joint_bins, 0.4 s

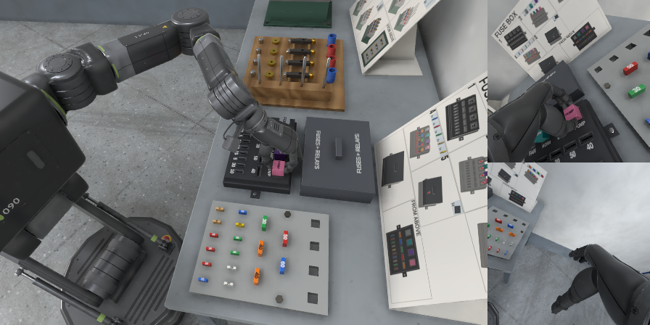R joints 143 51 -84 117 -80 98 -113, 395 -184 322, 0 0 -100, 100 0 0, 96, tips 15 -12 123, 21 106 124, 4 106 125, -13 107 122, -28 104 102. L joints 90 68 -79 115 55 -77 66, 522 323 51, 1 -1 -100, -96 -27 0, 22, tips 15 -28 124, 23 -64 125, 6 -65 125, -10 -42 56, -22 -42 51. Torso joints 189. Base. Camera 663 -86 655, -30 51 -81, 90 43 -6

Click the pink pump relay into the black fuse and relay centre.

128 128 128 128 128 128 128 255 128 128 128 128 128 128 128 128 128 128 128 128 128 128 128 122 129 126 128 123 133 131 18 128 128 128 128 128 128 128 128 128 128 128 128 128 128 128 128 128 128 128
